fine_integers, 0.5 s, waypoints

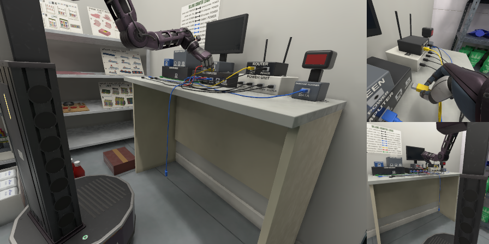R 513 -399 941, 52 -20 -83, -37 -93 -1, 3, tips 13 29 104, 13 51 105, 6 38 52, -9 35 47, -18 35 43. Base. Camera -300 -776 939, 80 51 -31, 55 -83 6
51337,-39918,94099,28569,-5573,8715,342,1336,2853,10414,1299,5086,10521,550,3823,5249,-880,3526,4689,-1821,3471,4260,0,0,0

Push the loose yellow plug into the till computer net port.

54332,-39953,89252,27721,-7884,8076,0,1458,4301,9863,1604,3612,9940,545,3746,5314,-899,3546,4663,-1756,3396,4319,14,2,2
